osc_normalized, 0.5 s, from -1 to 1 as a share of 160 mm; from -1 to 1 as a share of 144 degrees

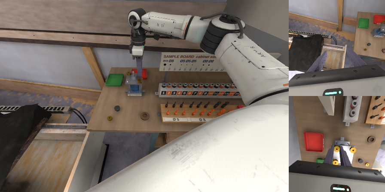R 584 -226 133, 0 0 -100, -86 51 0, 23. L 449 310 325, 49 -9 -86, -17 -99 1, 85. Base. Head -26 50. Camera 138 -34 489, 58 -29 -77, -45 -90 0

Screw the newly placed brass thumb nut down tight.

[-0.003, -0.005, 0.000, 0.000, 0.000, 0.000, 0.47, 0.000, 0.000, 0.000, 0.000, 0.000, 0.000, -0.32, 0.000, 0.000, 0.000, 0.000, 0.000]
